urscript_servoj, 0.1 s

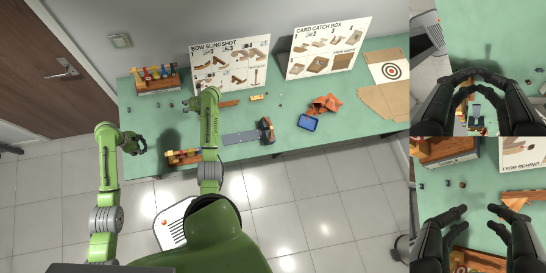R joints 28 -1 56 51 57 -112 121, 577 -364 991, 36 21 -91, -28 -91 -32, 36, tips 18 -26 147, 18 26 147, -18 26 147, -18 -26 146. L joints -24 1 65 40 62 -130 -122, 497 -58 1013, -8 -24 -97, 96 -30 0, 0, tips 19 6 146, 18 -7 146, -18 -8 146, -18 5 146. Torso joints 825. Base. Camera 133 -204 2052, 25 -13 -96, -46 -89 0
servoj([0.4937, -0.0160, 0.9711, 0.8846, 1.0008, -1.9566, 2.1169]) # right
rq_move(183) # right
set_thumb([0.018, -0.026, 0.147]) # right
set_index([0.018, 0.026, 0.147]) # right
set_middle([-0.018, 0.026, 0.147]) # right
set_ring([-0.018, -0.026, 0.146]) # right
servoj([-0.4192, 0.0149, 1.1410, 0.6922, 1.0871, -2.2725, -2.1319]) # left
rq_move(255) # left
set_thumb([0.019, 0.006, 0.146]) # left
set_index([0.018, -0.007, 0.146]) # left
set_middle([-0.018, -0.008, 0.146]) # left
set_ring([-0.018, 0.005, 0.146]) # left
set_torso([0.825])
set_base([0.000, 0.000, 0.0000])

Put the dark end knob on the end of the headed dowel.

servoj([0.3619, 0.0953, 0.8334, 0.8647, 0.8111, -1.7387, 1.9957]) # right
set_thumb([0.018, -0.025, 0.147]) # right
servoj([-0.4193, 0.0138, 1.1427, 0.6920, 1.0888, -2.2739, -2.1309]) # left
set_thumb([0.019, 0.003, 0.145]) # left
set_index([0.018, -0.003, 0.144]) # left
set_middle([-0.018, -0.005, 0.144]) # left
set_ring([-0.018, 0.001, 0.145]) # left
set_base([0.000, 0.000, -0.0003])
